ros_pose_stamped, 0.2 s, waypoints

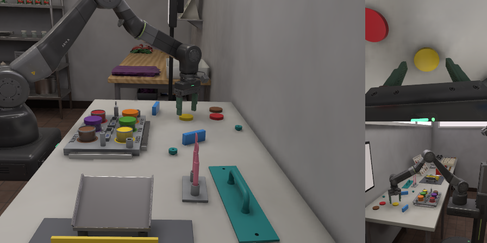R 644 226 897, 0 0 -100, -69 -73 1, 82. Base. Camera 558 -970 1268, 6 94 -33, 100 -5 4
pose: {position: {x: 0.6440, y: 0.2263, z: 0.8973}, orientation: {x: 0.929, y: -0.369, z: -0.002, w: 0.003}}
gripper: {position: 0.0816}
base: {forward: 0.0000, left: 0.0000, turn_left: 0.000}

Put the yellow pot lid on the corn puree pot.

pose: {position: {x: 0.6439, y: 0.2258, z: 0.8962}, orientation: {x: 0.929, y: -0.369, z: -0.001, w: 0.002}}
base: {forward: 0.0001, left: 0.0000, turn_left: 0.000}
